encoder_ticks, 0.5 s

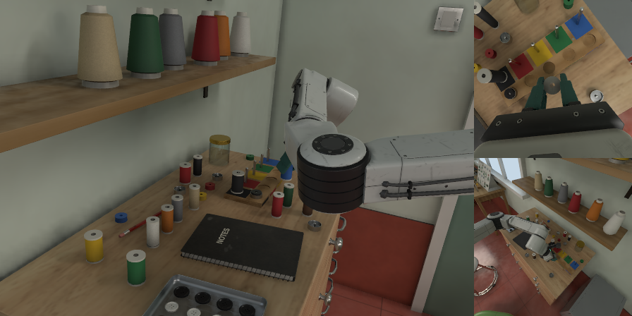R joints 10 79 81 108 -58 -83 129, 564 -487 914, 22 -45 -87, -90 -44 0, 29. Torso joints 337. Base. Camera 975 344 1281, -29 -88 -36, -96 29 7
2167,2942,2968,3275,1384,1101,3514,29,337,0,0,2048

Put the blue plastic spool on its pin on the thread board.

2357,2992,2917,3011,1361,1121,3584,25,338,0,0,2048
